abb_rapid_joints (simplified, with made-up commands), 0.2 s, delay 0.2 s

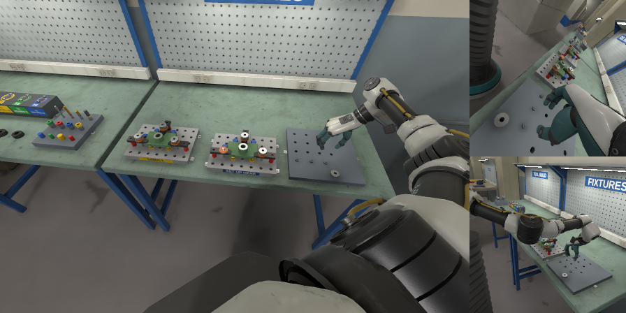R joints 7 73 60 109 -85 -89, 325 -618 978, 1 0 -100, 53 85 1, 42, tips 15 18 124, 24 75 125, 6 75 125, -10 40 66, -22 39 60. Torso joints 437. Base. Head -30 50. Camera 58 -46 1535, 56 -32 -77, -50 -87 0
MoveAbsJ [6.9,72.9,60.2,108.9,-85.3,-88.7], v10, fine, tool0;
g_MoveTo 42.1;
Set_thumb [15.2,18.1,124.0];
Set_index [23.6,75.1,125.0];
Set_middle [6.2,75.3,125.0];
Set_ring [-9.8,40.0,65.9];
Set_little [-21.6,38.7,59.7];
Set_torso [436.7];
Set_base [0.0,0.0,0.0];
Set_head [-29.9,49.9];

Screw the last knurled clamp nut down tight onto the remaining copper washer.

MoveAbsJ [-0.2,75.0,61.5,110.8,-97.6,-113.2], v200, fine, tool0;
Set_thumb [15.4,18.3,124.0];
Set_index [24.3,75.4,125.0];
Set_ring [-9.9,39.6,65.6];
Set_little [-21.4,38.7,59.7];
Set_base [0.0,-0.1,0.0];
